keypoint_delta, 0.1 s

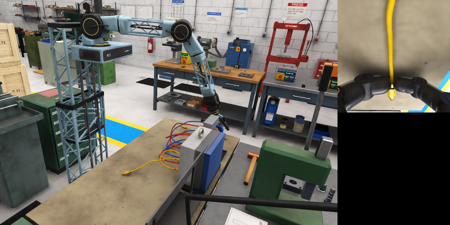R 387 742 1318, 33 94 -9, 42 -6 91, 2, tips 0 -16 156, 30 118 163, 0 9 159, -30 116 164. Base. Camera 746, 2 40 92, 100 -5 0

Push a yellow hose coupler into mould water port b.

R500502501502500504499501496t500508497i500492506m500488493r500492505 B500500500
